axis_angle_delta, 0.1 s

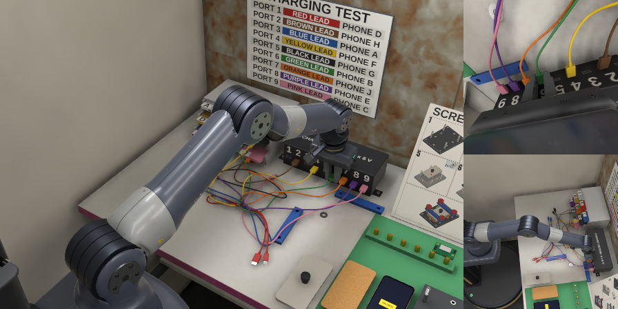R 723 -148 38, 18 -1 -98, 1 100 0, 15. Base. Camera -325 -537 980, 65 44 -62, 55 -83 -2

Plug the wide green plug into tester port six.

position: 0.6 0.0 0.0; rotation: -0.71 0.70 -0.07 0.1; gripper: 0.8
base: 0.0 0.0 0.0
